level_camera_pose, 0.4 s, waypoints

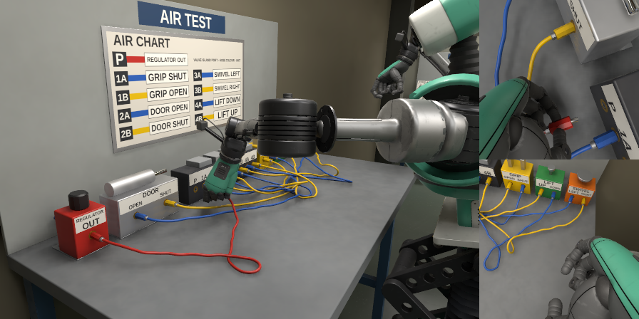R 526 121 1262, -7 90 -44, -65 29 70, 20, tips 16 22 106, 17 72 108, 6 43 74, -10 40 66, -22 40 59. L -70 361 941, -6 73 68, 44 -59 68, 1, tips 17 -35 105, 19 -57 108, 7 -45 63, -10 -42 56, -22 -42 51. Base. Camera 404, 0 27 96, 100 0 0
R632530566493590456435529570020t500500500i500500500m500500500r500500500l500500500 L482590485494573568544441568001t500500500i500500500m500500500r500500500l500500500 B500500500

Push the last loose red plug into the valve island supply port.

R632530566493590456435529570021t500499500 L480592487493573568544441568000t504477485i505523483l501501501
